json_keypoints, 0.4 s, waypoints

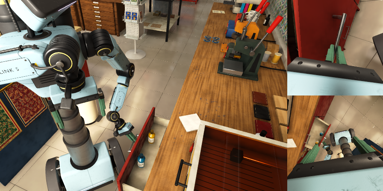R 414 81 1176, 0 0 -100, 0 -100 0, 110. L 168 329 606, 54 44 -71, -51 -51 -70, 10. Camera 826 94 1585, -69 31 -65, 40 91 1
{"right": {"points": [414.4, 81.5, 1295.9, 414.3, 146.5, 1175.8, 414.3, 16.5, 1175.9]}, "left": {"points": [103.1, 276.2, 691.4, 160.7, 321.5, 595.3, 175.8, 336.6, 616.1]}}

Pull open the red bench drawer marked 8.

{"right": {"points": [413.6, 80.8, 1296.0, 413.6, 145.8, 1176.1, 413.6, 15.8, 1176.0]}, "left": {"points": [40.4, 214.0, 693.7, 100.3, 261.9, 600.8, 110.5, 272.0, 614.8]}}
